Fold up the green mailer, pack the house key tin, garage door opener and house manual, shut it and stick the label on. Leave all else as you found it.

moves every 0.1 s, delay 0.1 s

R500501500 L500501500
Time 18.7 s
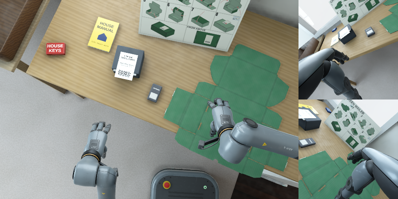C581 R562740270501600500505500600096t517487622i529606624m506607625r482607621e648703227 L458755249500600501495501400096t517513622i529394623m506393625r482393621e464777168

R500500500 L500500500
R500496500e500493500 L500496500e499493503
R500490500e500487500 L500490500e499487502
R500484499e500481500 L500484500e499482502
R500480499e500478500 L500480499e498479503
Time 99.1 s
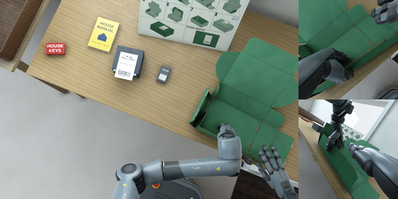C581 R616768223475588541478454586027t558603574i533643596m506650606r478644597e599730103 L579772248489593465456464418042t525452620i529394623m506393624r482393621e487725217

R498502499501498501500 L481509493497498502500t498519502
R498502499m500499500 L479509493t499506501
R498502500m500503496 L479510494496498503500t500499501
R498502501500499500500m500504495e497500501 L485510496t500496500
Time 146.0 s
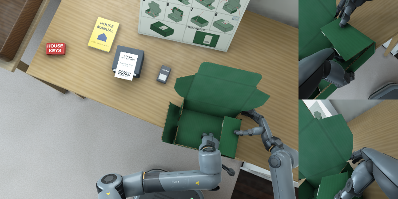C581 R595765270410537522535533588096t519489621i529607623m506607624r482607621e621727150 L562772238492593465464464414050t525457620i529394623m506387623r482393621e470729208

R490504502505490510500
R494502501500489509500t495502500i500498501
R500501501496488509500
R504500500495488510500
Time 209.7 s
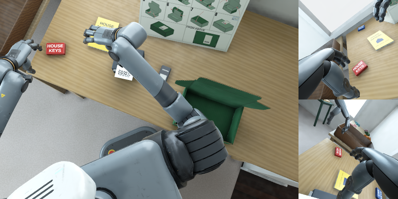C581 R456739340490599504408489537096t517475616i531620614m506622615r481619613e539713261 L390739328501600504490504401075t516499624i528407625m506408625r483407621e372689211

R488526537499498498500t499527510i499484506m500490503e479491532 L508524531499495500500
R488527538499498497500t500495497i500498503m500496504r500497502 L508524532499496500500
R486527538500498497500t501489495i501506499m500502501r500499500 L508524532499495500500
R486526537500498497500i501508497 L508523531498495500500
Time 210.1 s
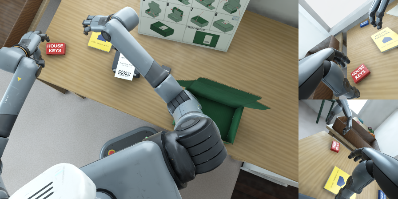C581 R451750357494600501406494533096t517485621i530612619m506616619r481618615e530708276 L393749341500600502496502400075t516499624i528407625m506408625r483407621e380693225

R487525534500498498500t500495497r500501499 L508522529499495501500
R492516522500498499500 L505515519500497501500
R497507508
hold
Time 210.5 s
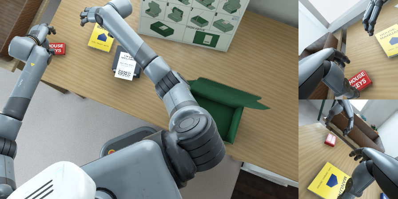C581 R447758369497600500405497531096t517476616i530617617m506619618r481618614e520700290 L396757352500600500502500400075t516499624i528407625m506408625r483407621e390693239

hold
R500500499
hold
R500503502 L500502502
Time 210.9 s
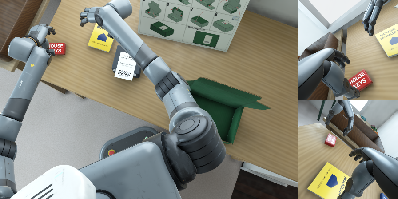C581 R447758369497600501405496531096t517476616i530617617m506619618r481618614e520700290 L395756351500600500502500400075t516499624i528407625m506408625r483407621e390693239

R499503502 L499502501
hold
hold
L500501500
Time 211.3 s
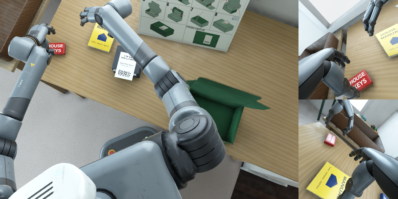C581 R447758369497600501405496531096t517476616i530617617m506619618r481618614e520700290 L395756352500600500502500400075t516499624i528407625m506408625r483407621e390693239

R500501500
R500509500 L500509501
R500530500500498500500 L498528503
R501544500500497500500e492491511 L497542503
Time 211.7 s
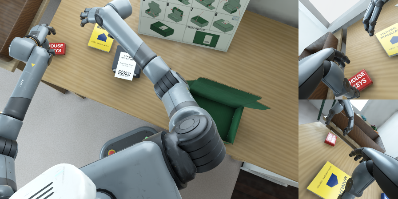C581 R447761369496600501405496530096t517476616i530617617m506619618r481618614e519700290 L395759352500600500502500400075t516499624i528407625m506408625r483407621e390693239

R501544501e490490511 L498542502
R501532502 L500531501
R500516499 L500515500
hold
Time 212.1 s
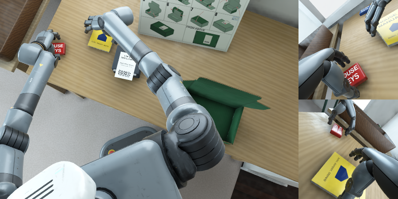C581 R447777369497600501404497528096t517476616i530617617m506619618r481618614e513695294 L394775353500600500502500400075t516499624i528407625m506408625r483407621e398694245

R500501499 L500500500500500500500
L500501500
hold
L500503501t500496500i500504500m500504500r500504500
